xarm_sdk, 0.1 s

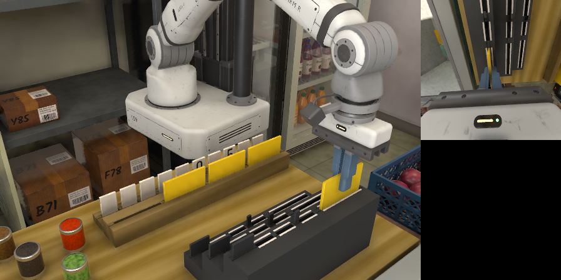R 223 657 147, 0 0 -100, -11 -99 0, 4. Base. Camera 787 949 558, -59 -64 -49, -73 68 -1
arm.set_servo_cartesian([222.5, 657.0, 146.6, -179.8, -0.2, -6.1])
arm.set_gripper_position(28)
base.move(0.0, 0.0, 0.0)

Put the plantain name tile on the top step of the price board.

arm.set_servo_cartesian([222.5, 657.1, 136.4, -179.8, -0.2, -6.0])
arm.set_gripper_position(0)
